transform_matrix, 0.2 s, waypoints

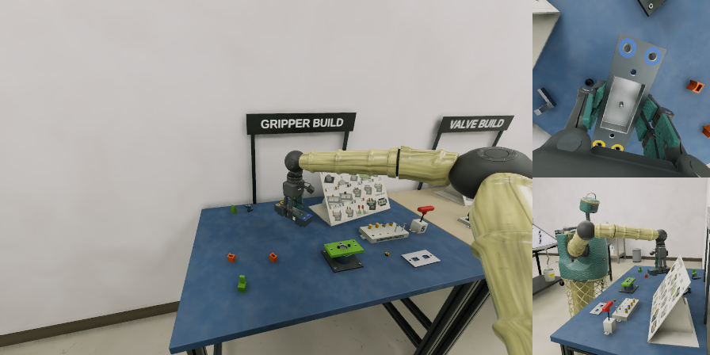R 808 -141 116, 1 -1 -100, -68 73 -1, 56. Base. Camera 143 -4 559, 92 -3 -39, -3 -100 0
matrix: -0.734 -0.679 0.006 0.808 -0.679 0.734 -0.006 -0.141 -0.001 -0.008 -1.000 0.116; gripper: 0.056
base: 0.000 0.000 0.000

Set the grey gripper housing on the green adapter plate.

matrix: -0.573 -0.819 -0.006 0.758 -0.819 0.573 -0.004 -0.181 0.007 0.002 -1.000 0.126; gripper: 0.046
base: 0.000 0.000 -0.001
